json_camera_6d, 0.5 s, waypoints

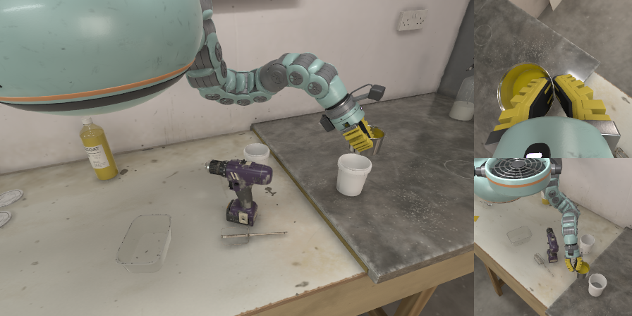R 310 -40 621, 64 73 22, -43 58 -69, 1. Camera 575, -5 -84 -54
{"arm": {"position": [0.310, -0.040, 0.621], "rotation": [0.634, -0.352, -0.688, -0.427, 0.583, -0.691], "gripper": 0.001}}

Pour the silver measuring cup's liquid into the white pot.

{"arm": {"position": [0.312, -0.007, 0.641], "rotation": [0.634, -0.352, -0.689, -0.431, 0.579, -0.692], "gripper": 0.000}}
